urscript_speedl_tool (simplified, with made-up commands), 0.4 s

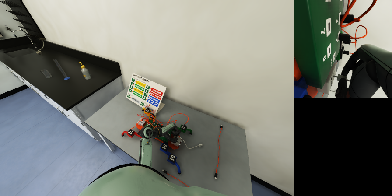R 228 702 311, 78 48 -41, 50 -7 86, 0, tips 22 42 128, 25 69 131, 8 53 77, -13 51 69. Base. Head -24 44. Camera 807, 0 69 72, 100 0 0

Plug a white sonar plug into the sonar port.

speedl(in_tool([0.005, 0.001, 0.005, 0.00, 0.00, 0.00]), a=5)
rq_move(255)
set_thumb([0.001, 0.005, -0.002])
set_index([0.001, -0.006, -0.004])
set_middle([0.000, 0.000, 0.000])
set_ring([0.000, 0.000, 0.000])
set_base([0.000, 0.000, 0.000])
set_head([0.00, 0.00])
